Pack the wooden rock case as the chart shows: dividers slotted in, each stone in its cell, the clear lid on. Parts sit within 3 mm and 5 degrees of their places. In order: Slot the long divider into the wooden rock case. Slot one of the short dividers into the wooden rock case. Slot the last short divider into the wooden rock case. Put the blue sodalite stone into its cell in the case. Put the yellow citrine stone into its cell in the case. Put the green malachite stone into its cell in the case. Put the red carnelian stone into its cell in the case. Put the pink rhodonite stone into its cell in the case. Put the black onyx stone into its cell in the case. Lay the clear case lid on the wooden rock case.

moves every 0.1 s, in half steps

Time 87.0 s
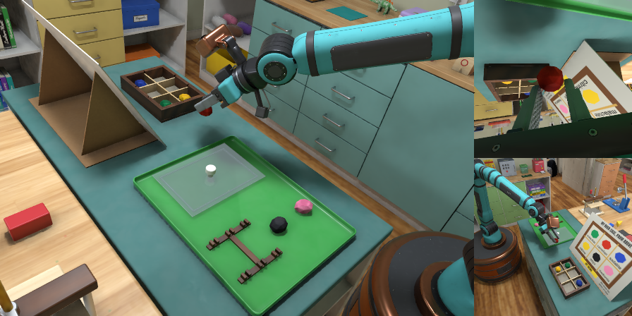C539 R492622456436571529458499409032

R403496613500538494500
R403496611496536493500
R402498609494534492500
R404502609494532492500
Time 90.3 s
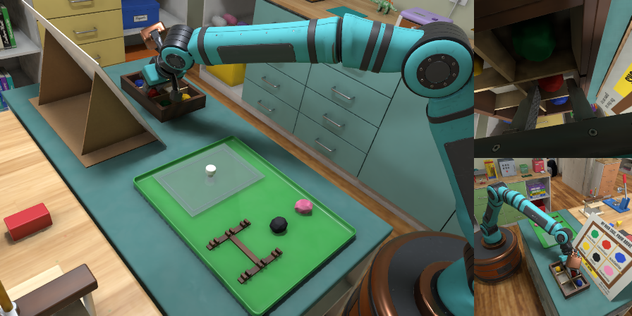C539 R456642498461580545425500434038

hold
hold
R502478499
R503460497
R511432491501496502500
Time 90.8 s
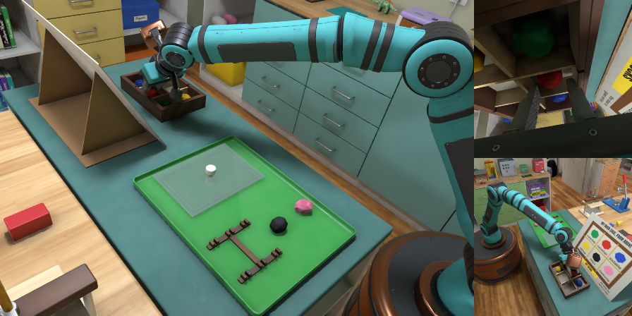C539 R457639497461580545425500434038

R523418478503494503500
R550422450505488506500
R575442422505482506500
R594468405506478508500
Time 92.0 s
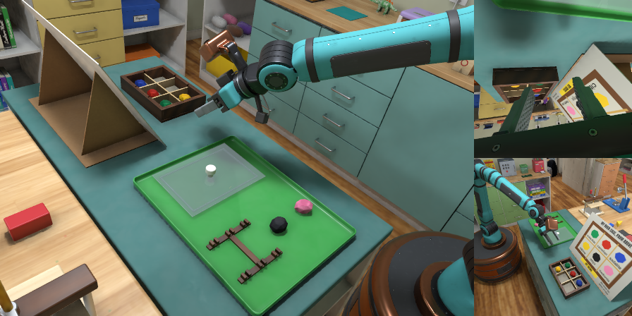C539 R498626453436570530458501409054

R604498393498466499500
R604496393499466498500
R604496393497466495500
R605498391498466493500
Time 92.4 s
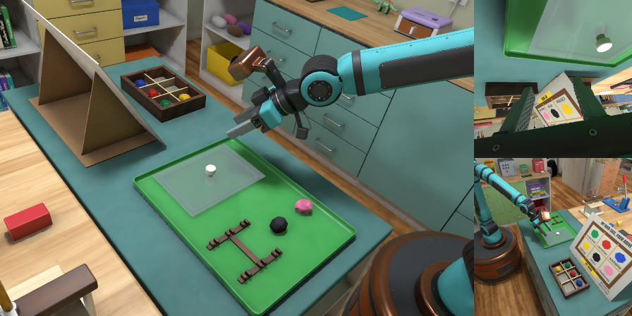C539 R516626435431571517477501403054

R605498389496466491500
R605498389497466489500
R605498389498468487500
R605504391500470487500
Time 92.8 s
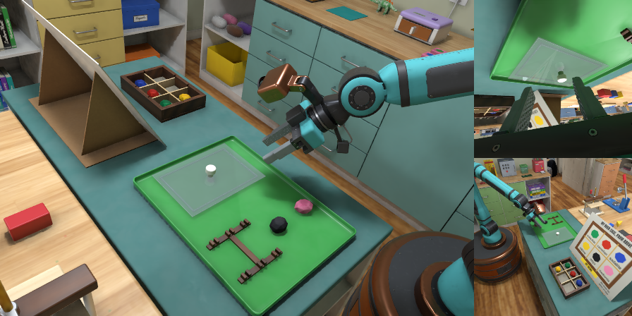C539 R534626415433575503497501400054

R602514394500474487500
R587532409499476489500
R569548428498480491500
R542554456498486493500
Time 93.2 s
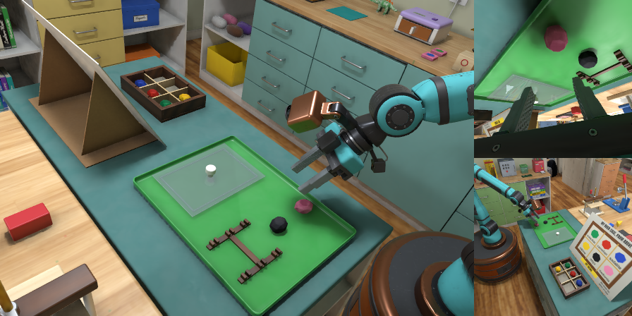C539 R549631398438578494511501401054

R521548477
R507528492
R502512499
R502500501
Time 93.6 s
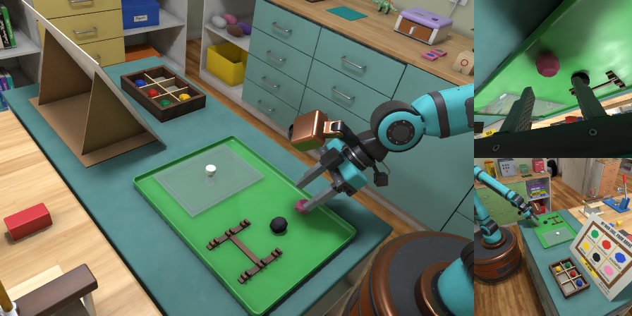C539 R552637396440580491514500401054

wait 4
R500498500
hold
hold
R502512501
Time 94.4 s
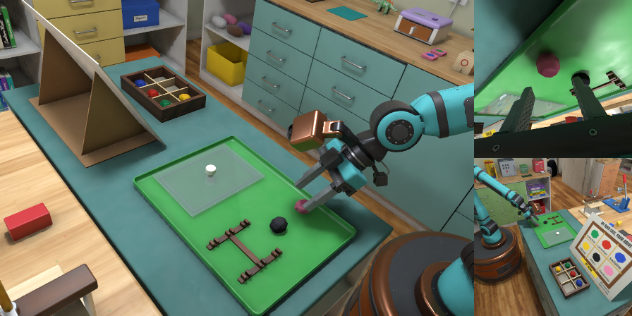C539 R551638396440580491514500401054

R502524501
R502530501
R502524501
R502512501
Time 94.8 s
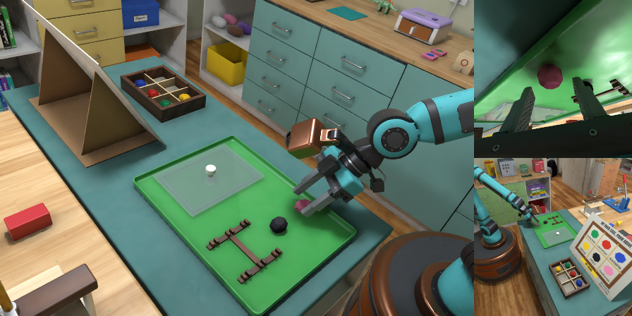C539 R551642396440580491514500401054

hold
hold
R502498499500500500460
R502498499500500500460
R502498501500500500460
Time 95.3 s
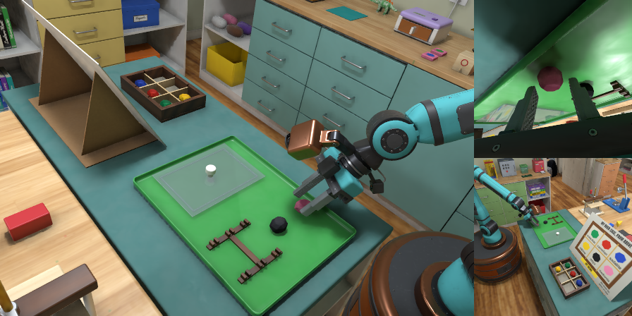C539 R551643396440580491514500401044

R502498501500500500467
R502494501
R502480501
R499460502
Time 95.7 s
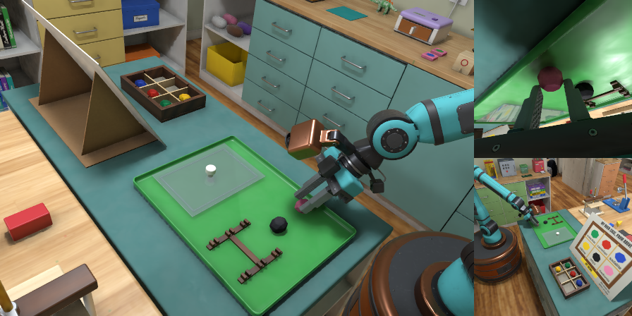C539 R552642396440580491514500401030

R492428512501504502500
R480406525501510504500
R459404555500516508500
R436422584500520508500
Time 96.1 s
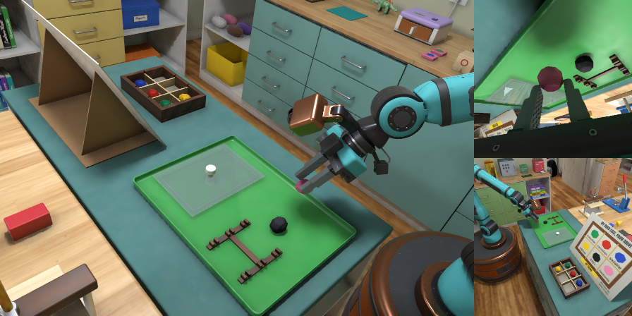C539 R548628400438578494510500400030

R419452608499522510500
R410476617501524511500
R409490621501526511500
R409496621501528511500
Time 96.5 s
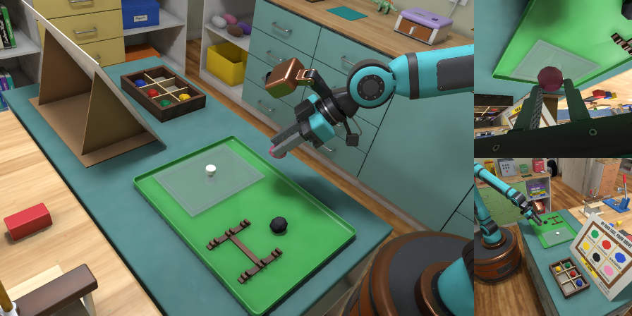C539 R534622420434575502496500400030

R409498621501530511500
R409498619504530509500
R409498619504530507500
R409498619503530505500
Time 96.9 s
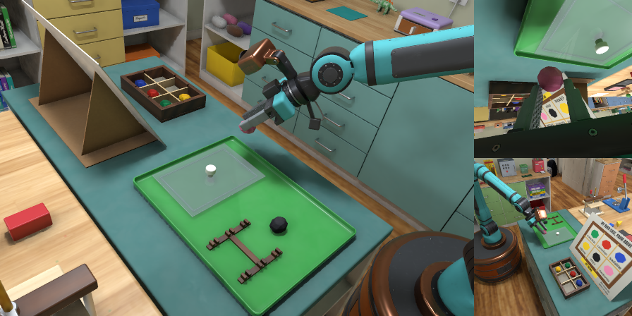C539 R518622441432572515479500402030

R409498619501532504500
R409498619501532502500
R409498619502532501500
R410496617502530499500
